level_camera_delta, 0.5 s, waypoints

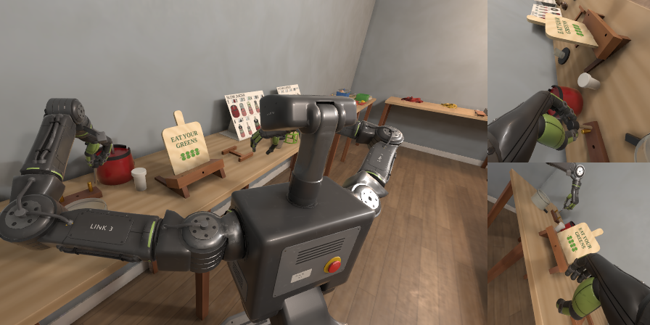R 107 385 895, -26 94 22, -96 -24 -11, 46, tips 15 16 124, 21 77 126, 4 77 125, -13 78 121, -27 80 109. L -464 382 686, -34 94 3, -32 -9 -94, 13, tips 14 -29 125, 24 -57 126, 6 -57 125, -10 -43 56, -22 -42 51. Base. Camera 548, 4 45 89, 100 -8 0

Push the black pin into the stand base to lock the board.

R500499500500500500501t500501500i500500500m500500500r500499500l500499500 L698513513488553545488t502487497i498509497m500505498r500500500l500500500 B500500500
